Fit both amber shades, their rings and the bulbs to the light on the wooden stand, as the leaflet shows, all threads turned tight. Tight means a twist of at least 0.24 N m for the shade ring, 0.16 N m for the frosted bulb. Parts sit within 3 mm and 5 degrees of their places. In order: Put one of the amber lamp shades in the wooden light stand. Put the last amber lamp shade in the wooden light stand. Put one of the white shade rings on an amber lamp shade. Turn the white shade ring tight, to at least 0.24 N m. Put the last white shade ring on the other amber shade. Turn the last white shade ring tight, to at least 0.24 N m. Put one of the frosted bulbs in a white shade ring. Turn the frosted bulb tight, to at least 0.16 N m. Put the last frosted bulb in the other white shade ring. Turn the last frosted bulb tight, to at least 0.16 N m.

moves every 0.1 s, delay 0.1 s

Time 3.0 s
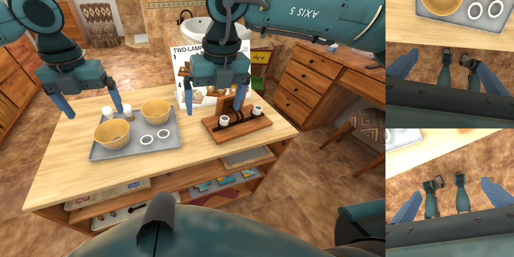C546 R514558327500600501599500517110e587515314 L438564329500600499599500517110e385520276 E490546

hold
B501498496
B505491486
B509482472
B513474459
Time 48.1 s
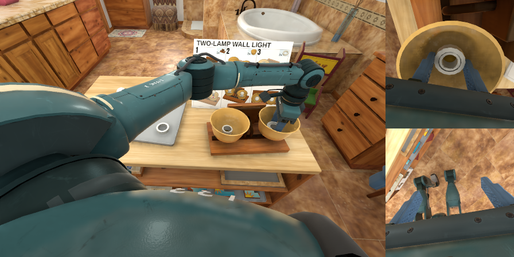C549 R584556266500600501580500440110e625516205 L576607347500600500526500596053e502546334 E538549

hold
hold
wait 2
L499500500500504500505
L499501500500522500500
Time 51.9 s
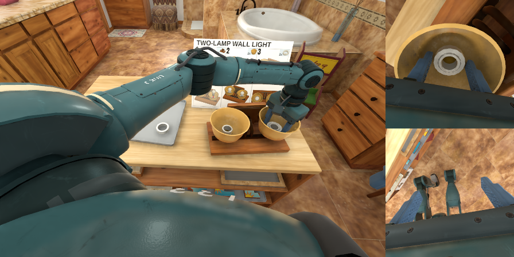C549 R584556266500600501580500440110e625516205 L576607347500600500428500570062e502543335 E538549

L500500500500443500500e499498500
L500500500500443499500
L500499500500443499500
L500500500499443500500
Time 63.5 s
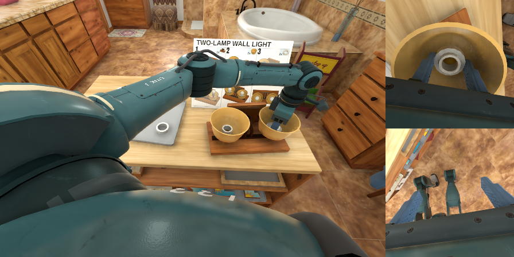C549 R584556266500600501580500440110e625516205 L576608347500600500419500441053e503545334 E538549

L500500500501557500500
L500500500501557500500
L500500500500557500500
L500500500500557500500e498497501
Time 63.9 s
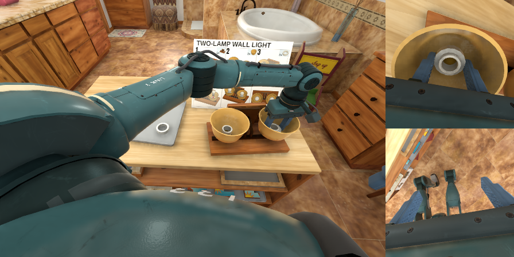C549 R584556266500600501580500440110e625516205 L576609347500600500400500508053e503545334 E538549

L500500500500557500500
L500500500500557500500
L500500500500557500500
L500500500500553500510
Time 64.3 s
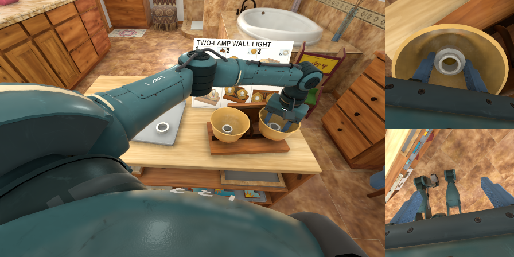C549 R584556266500600501580500440110e625516205 L576608347500600500438500578053e503544334 E538549

L500500500500533500500e500497500
L500500500500509500500
L500500501500479500500
L500501500500457500500
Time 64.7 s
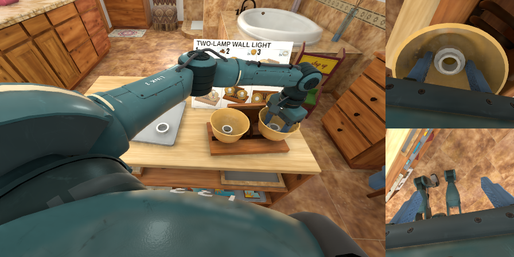C549 R584556266500600501580500440110e625516205 L576609347500600500452500588063e503544334 E538549

L500500500500447500500
L500500500500446500500e500499500
L500500500500445500500
L500499500500445500500
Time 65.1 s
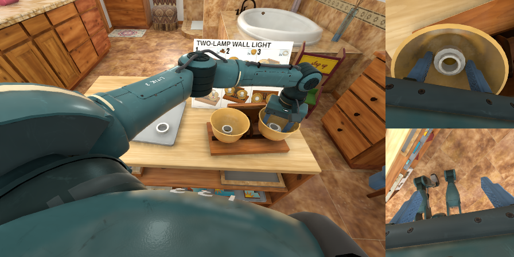C549 R584556266500600501580500440110e625516205 L576609347500600500402500520063e503544334 E538549

L500500499500445500500
L500500500500446500500e498499500
L500500500500446499500
L500500500500445499500
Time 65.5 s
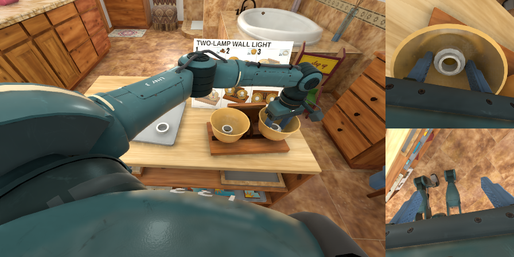C549 R584556266500600501580500440110e625516205 L576609347500600500411500454063e502544334 E538549

L500500500500445500500
L500500500499445500500e501501499
L500500500500446500500
L500500500500445500500
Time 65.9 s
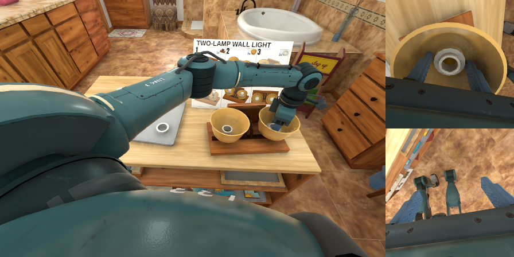C549 R584556266500600501580500440110e625517205 L576609347500600500470500405063e502545334 E538549

L500501500500445500500e500500500
L500500500500445500500
L500500500500446499500
L500499500500450499500
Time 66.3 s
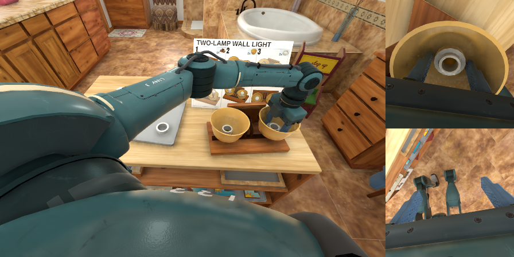C549 R584556266500600501580500440110e625516205 L576609347500600501554501416063e502545334 E538549

L500500500499467500500
hold
L500501500500498500500
hold
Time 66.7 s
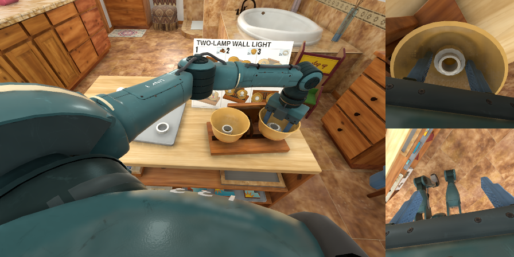C549 R584556266500600501580500440110e625516205 L576609347500600500570500428063e503546334 E538549

hold
L500500500500501500487
L500500500500505500500
L500500500500521500500e500497500
L500500500500537500500
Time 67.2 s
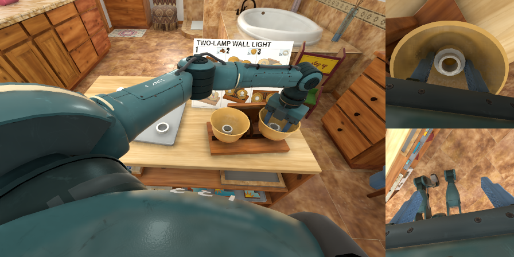C549 R584556266500600501580500440110e625516205 L576609347500600500566500424053e502546334 E538549

L500500500500546500500
L500500500500548500495
L500500500500548500500e500497501
L500500500500546500500
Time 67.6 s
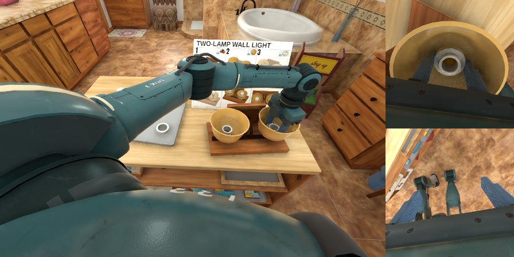C549 R584557266500600500580500440110e625517205 L576609347500600500506500400053e502546334 E538549

L500500500500535500500
L500500500500524500500
L500500500501517500500
L500500500501516500500
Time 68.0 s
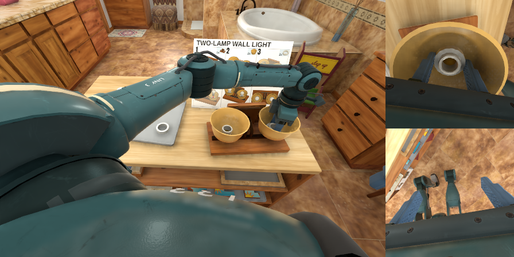C549 R584556266500600501580500440110e625516205 L576609347500600500461500408053e502545334 E538549

L500500500501516500500
L500500500501518500500
L500500500501528500500
L500500500501538500500e501495501
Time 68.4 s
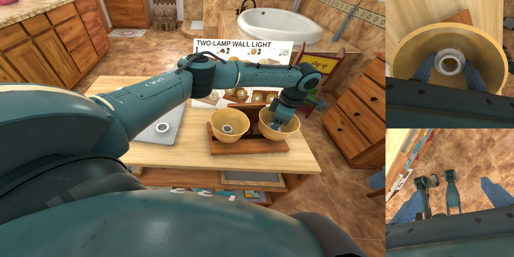C549 R584556266500600501580500440110e625516205 L576609347500600500434500425053e502545334 E538549

L500500500500536500500
L500500500500529500500
L500500500500524500500
L500500500500523500500
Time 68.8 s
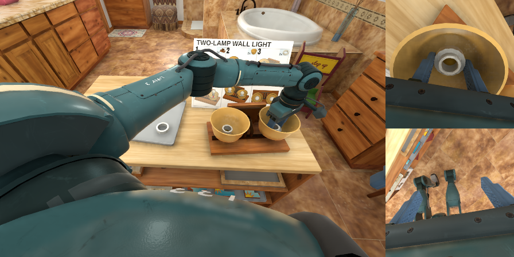C549 R584556266500600501580500440110e625516205 L576609347500600500409500458053e503544334 E538549

L500500500500523500500
L500500500500523500500
L500500500501523500500
L500500500501523500500
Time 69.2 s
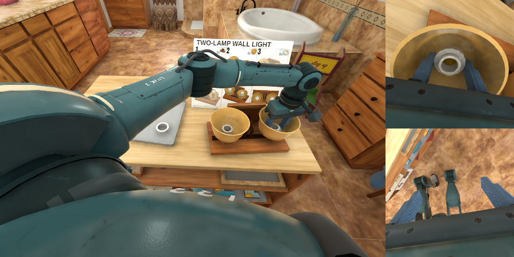C549 R584556266500600501580500440110e625516205 L576609347500600500401500489053e503544334 E538549

L500500500499494500500
hold
hold
hold
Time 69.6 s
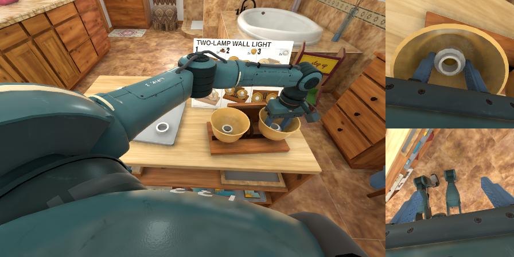C549 R584556266500600501580500440110e625516205 L576609347500600499401500488053e503545334 E538549

hold
L500500500500504500490
L500500500500509500500
L500500500501509500500
hold
